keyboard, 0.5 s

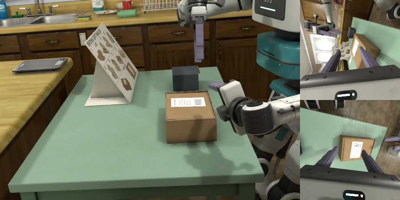R 146 353 1219, -5 93 -37, -4 -38 -93, 90. L 163 395 939, -15 20 97, 32 94 -14, 70. Base. Camera 557, -3 38 92, 100 8 0

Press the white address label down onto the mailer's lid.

R> r1 w2
